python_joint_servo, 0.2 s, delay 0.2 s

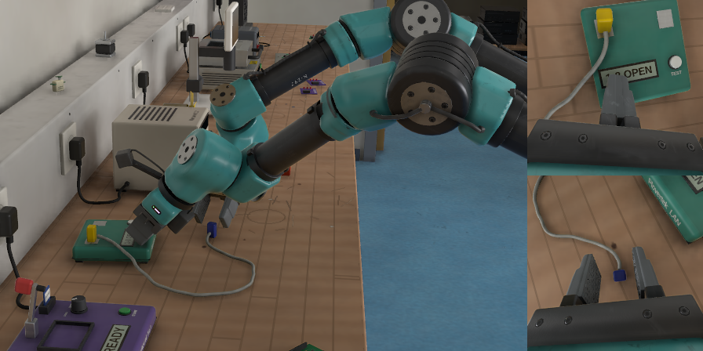R joints -4 58 66 38 48 82, 784 -78 45, 20 74 -64, 97 -25 1, 41. L joints -13 63 74 -69 16 -124, 890 34 51, 63 -15 -76, -23 -97 0, 0. Camera 566 1347 623, 8 -94 -33, -99 -10 3
right.servo_j([-0.070, 1.008, 1.146, 0.662, 0.845, 1.437])
right.gripper.move(0.041)
left.servo_j([-0.231, 1.093, 1.290, -1.199, 0.287, -2.173])
left.gripper.move(0.000)

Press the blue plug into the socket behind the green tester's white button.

right.servo_j([-0.065, 1.023, 1.140, 0.667, 0.843, 1.424])
left.servo_j([-0.225, 1.100, 1.294, -1.226, 0.281, -2.148])
